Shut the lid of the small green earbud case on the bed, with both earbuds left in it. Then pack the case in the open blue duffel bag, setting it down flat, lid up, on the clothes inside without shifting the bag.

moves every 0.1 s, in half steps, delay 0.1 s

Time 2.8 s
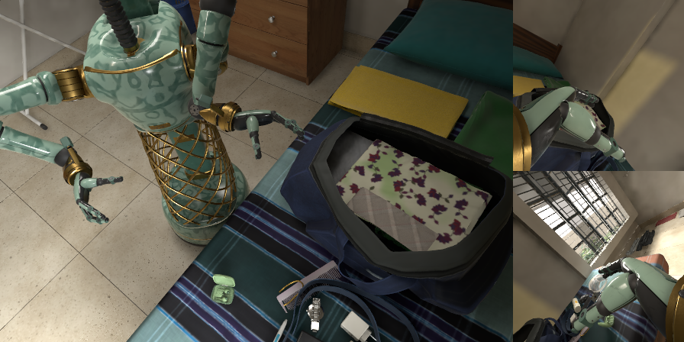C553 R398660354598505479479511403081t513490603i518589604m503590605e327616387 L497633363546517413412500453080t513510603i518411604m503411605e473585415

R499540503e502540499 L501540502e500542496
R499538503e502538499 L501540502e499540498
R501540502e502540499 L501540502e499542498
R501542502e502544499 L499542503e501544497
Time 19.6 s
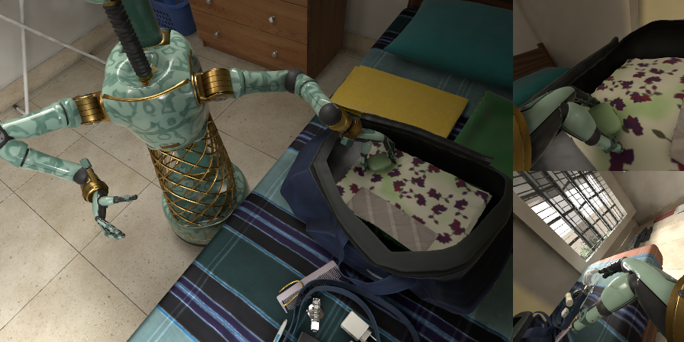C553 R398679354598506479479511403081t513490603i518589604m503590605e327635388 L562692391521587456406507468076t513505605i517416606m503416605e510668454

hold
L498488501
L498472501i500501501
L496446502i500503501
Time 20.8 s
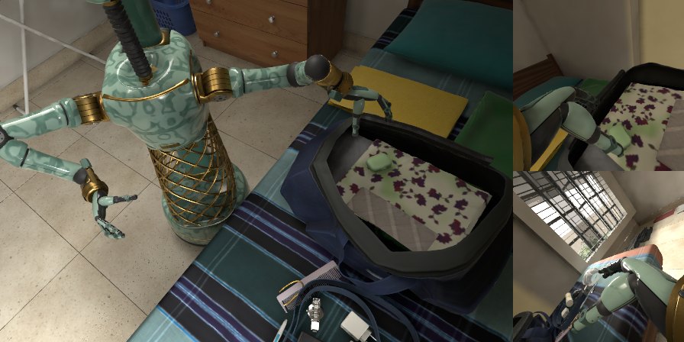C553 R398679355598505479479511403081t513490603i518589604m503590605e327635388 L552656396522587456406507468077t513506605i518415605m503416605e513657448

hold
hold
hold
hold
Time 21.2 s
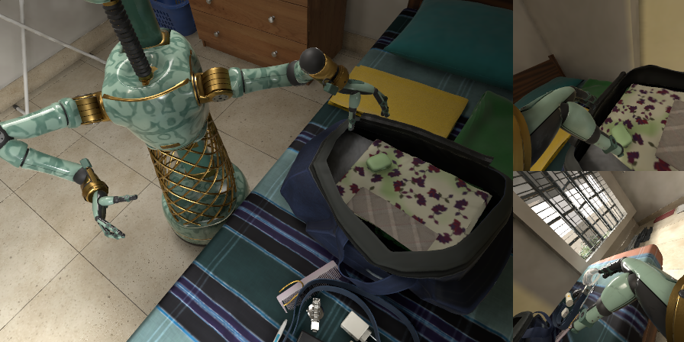C553 R398679354598506479479511403081t513490603i518589604m503590605e327635388 L551654396521587456406507468077t513506605i518415605m503416605e513656448

hold
hold
hold
hold
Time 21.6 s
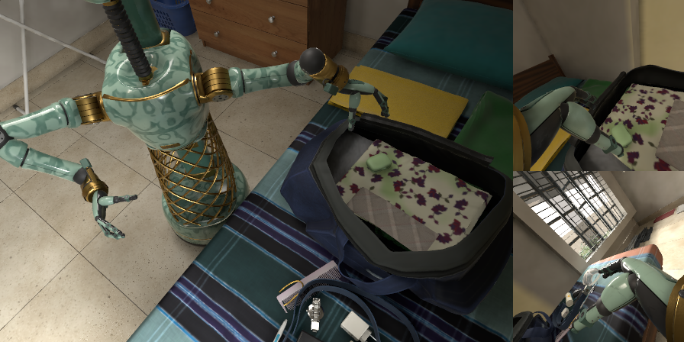C553 R398679354598506479479511403081t513490603i518589604m503590605e327635388 L551654396521587456406507468077t513506605i518415605m503416605e513656448

hold
hold
hold
hold
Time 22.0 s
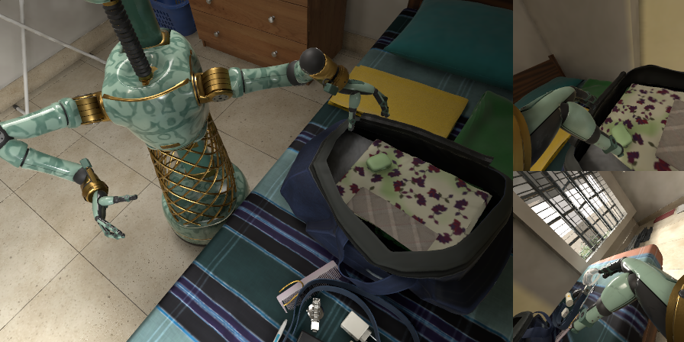C553 R398679354598506479479511403081t513490603i518589604m503590605e327635388 L551654396521587456406507468077t513506605i518415605m503416605e513656448

done
